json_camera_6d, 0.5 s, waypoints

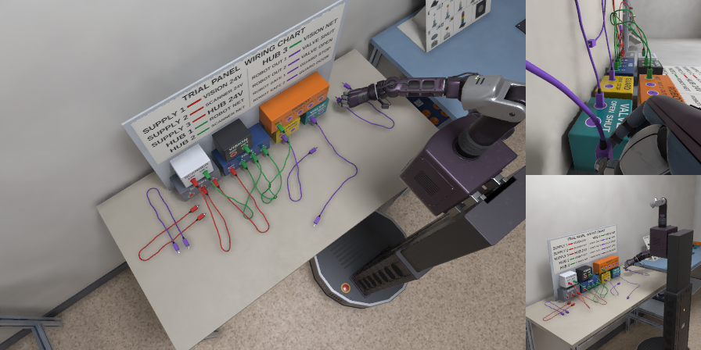R 316 -298 1464, -58 -19 79, -74 54 -41, 3, tips 13 28 104, 14 50 105, 6 38 52, -8 35 47, -18 35 42. Base. Camera 1322, -1 -38 -92
{"arm": {"position": [0.316, -0.298, 1.464], "rotation": [0.346, 0.822, 0.452, -0.739, 0.536, -0.408], "gripper": 0.003, "thumb": [0.013, 0.028, 0.104], "index": [0.014, 0.050, 0.105], "middle": [0.006, 0.038, 0.052], "ring": [-0.008, 0.035, 0.047], "little": [-0.018, 0.035, 0.042]}, "base": [0.000, 0.000, 0.000]}

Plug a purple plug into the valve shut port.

{"arm": {"position": [0.284, -0.218, 1.451], "rotation": [0.205, 0.900, 0.385, -0.759, 0.395, -0.519], "gripper": 0.000, "thumb": [0.015, 0.038, 0.101], "index": [0.015, 0.040, 0.102], "middle": [0.006, 0.038, 0.052], "ring": [-0.008, 0.036, 0.046], "little": [-0.018, 0.035, 0.042]}, "base": [0.000, 0.000, 0.001]}
